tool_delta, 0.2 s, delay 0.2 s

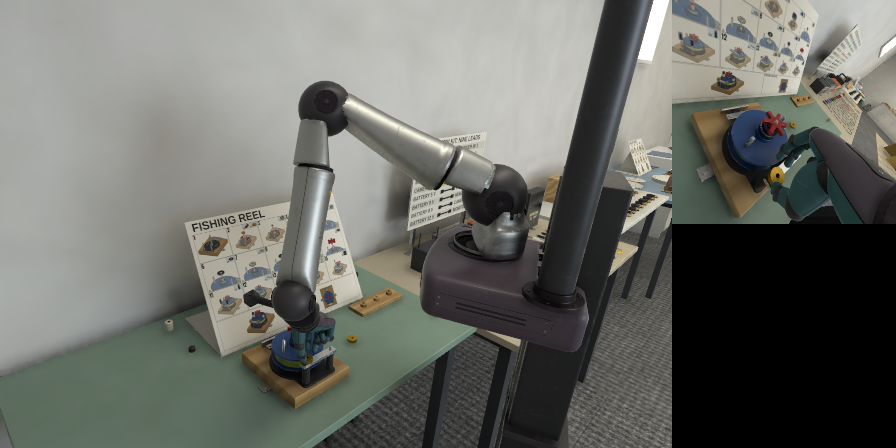R -29 617 826, 1 100 4, 32 -4 95, 30, tips 15 26 121, 25 71 126, 6 69 125, -10 41 63, -21 39 58. Base. Camera 732, 2 35 94, 100 -6 0

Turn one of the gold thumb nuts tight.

R500500494500500499506t500496503i499500500m500502501r500500503l500500501 B500500500
